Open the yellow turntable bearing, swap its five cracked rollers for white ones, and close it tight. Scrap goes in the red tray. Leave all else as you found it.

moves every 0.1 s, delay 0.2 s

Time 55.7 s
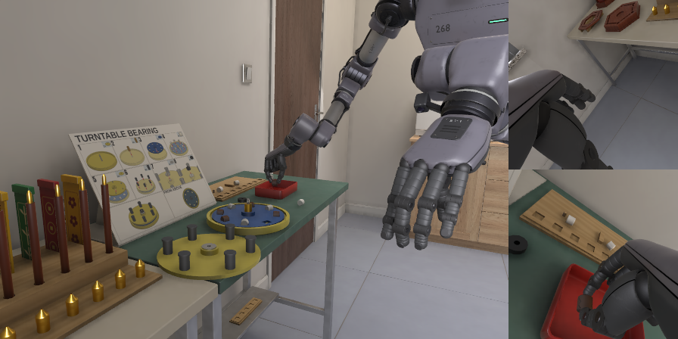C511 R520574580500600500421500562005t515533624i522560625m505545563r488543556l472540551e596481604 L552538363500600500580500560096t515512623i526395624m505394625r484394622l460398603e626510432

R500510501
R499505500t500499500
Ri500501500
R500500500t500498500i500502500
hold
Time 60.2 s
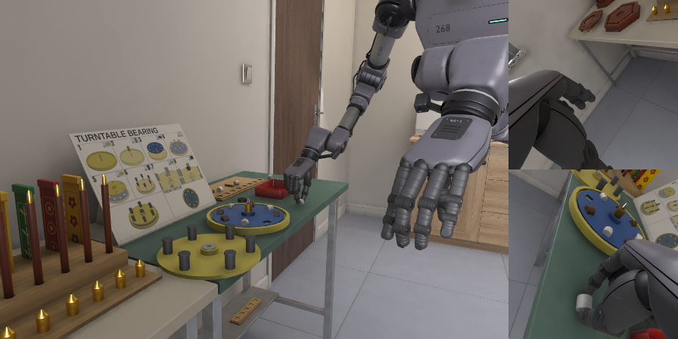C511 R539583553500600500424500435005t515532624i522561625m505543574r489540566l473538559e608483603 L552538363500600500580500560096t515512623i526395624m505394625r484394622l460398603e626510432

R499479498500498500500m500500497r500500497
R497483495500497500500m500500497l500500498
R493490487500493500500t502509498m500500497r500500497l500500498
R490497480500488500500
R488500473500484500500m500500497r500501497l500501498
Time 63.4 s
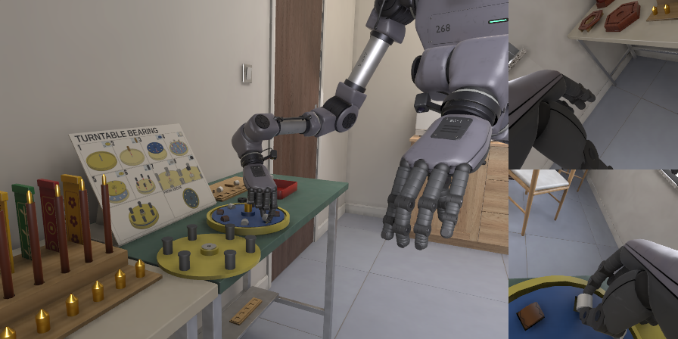C511 R508578495500600501536500407004t515534624i522561625m505544563r488542556l472540551e567513549 L552538363500600500580500560096t515512623i526395624m505394625r484394622l460398603e626510432

hold
hold
Rt502505499i500495498
Rt500501500i500499500
Rt500499500i500501500
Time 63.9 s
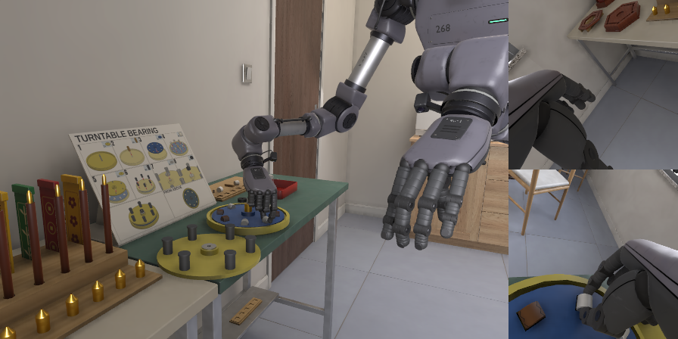C511 R508580495500600500536500407004t515534624i522561625m505544563r488542556l472540551e567513548 L552538363500600500580500560096t515512623i526395624m505394625r484394622l460398603e626510432

hold
R500500500500499500500t500499500i500501500
Rt500499500i500501500
Rt500495500i500505500m500500501
R500499500t500498500i500501500m500499503r500499503l500499502
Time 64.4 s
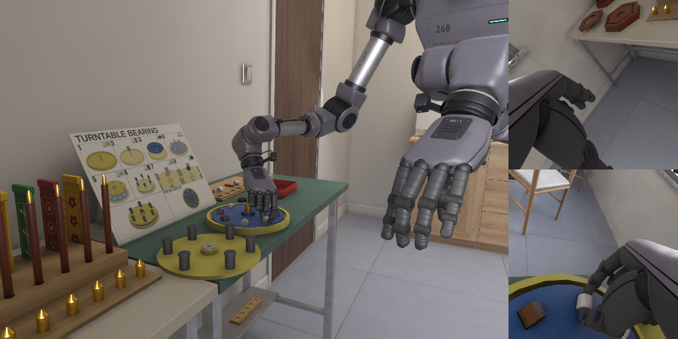C511 R508580495500600500537500407007t515532624i522563625m505544563r488542556l472540551e567513548 L552538363500600500580500560096t515512623i526395624m505394625r484394622l460398603e626510432

R500498500t500495500i500504500m500500506r500499505l500499504
R500495500500501500500i500502500m500500506r500499505l501498505
R500488501m500500506r500499506l500499505
R500481502499502500500m500499505r500499505l500499504
R497478507499504501500
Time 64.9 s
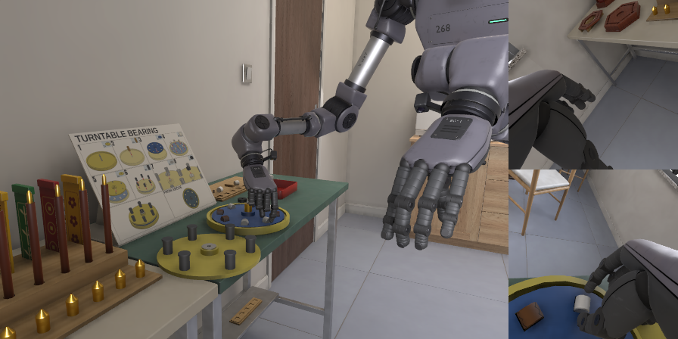C511 R508578495500600500536500407015t515526624i522568625m505544569r488541561l473538556e567513548 L552538363500600500580500560096t515512623i526395624m505394625r484394622l460398603e626510432

R495478515500509500500m500500502r500500502
R491480528500517500500
R487484541500524500500
R484492550500530500500
R482498554499533500500
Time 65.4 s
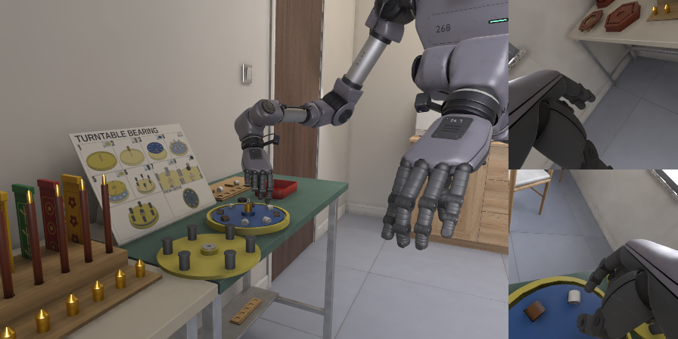C511 R505567504499600500518500402015t515525624i522568625m505543574r489540566l473537559e568509562 L552538363500600500580500560096t515512623i526395624m505394625r484394622l460398603e626510432

R484505550499531500500
R486512543500526500500
R490518529500518500500
R494519518500511500500
R498513507
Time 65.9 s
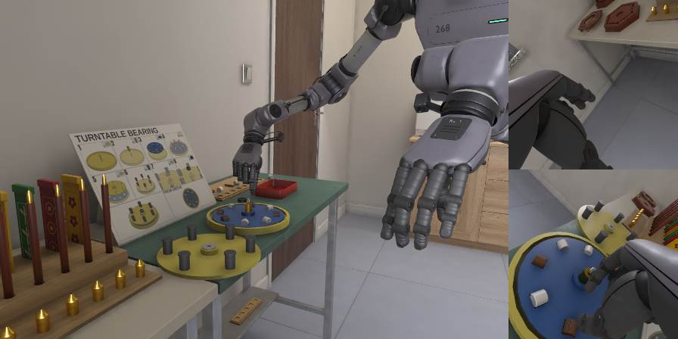C511 R498569529500600500467500406015t515525624i522568625m505543574r489540566l473537559e570492589 L552538363500600500580500560096t515512623i526395624m505394625r484394622l460398603e626510432

R500505502500501501500
hold
R500500500
hold
R499507499
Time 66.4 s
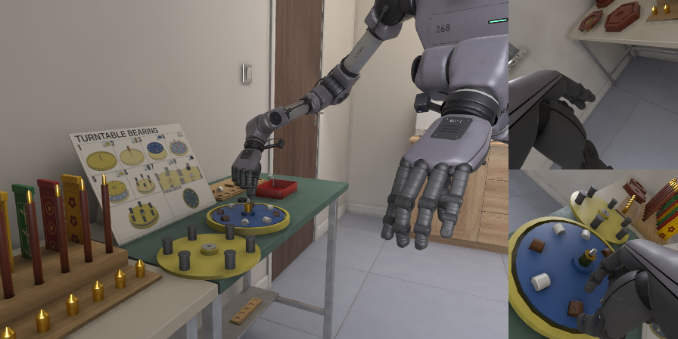C511 R498573532500600500461500408015t515525624i522568625m505543574r489540566l473537559e572493589 L552538363500600500580500560096t515512623i526395624m505394625r484394622l460398603e626510432

R499514500
R500515500
R500511500t501501500i500499500
R500507500t501505500i500495500
R500504500
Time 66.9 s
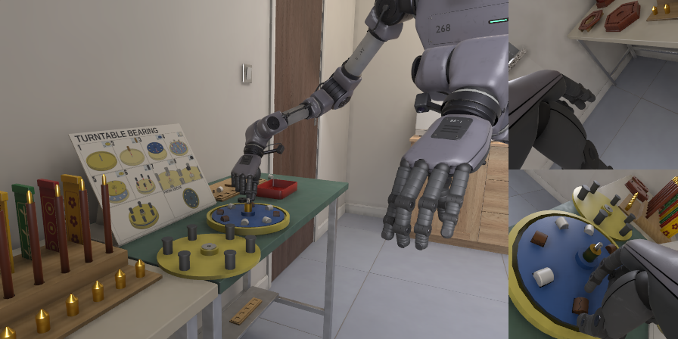C511 R497578532500600500461500408015t515525624i522568625m505543574r489540566l473537559e572496585 L552538363500600500580500560096t515512623i526395624m505394625r484394622l460398603e626510432

Rt500504500i500495500
Rt500503500i500495500
Rt500503500i500496500
Rt500501500i500499500
R500499500t500503499i500496499
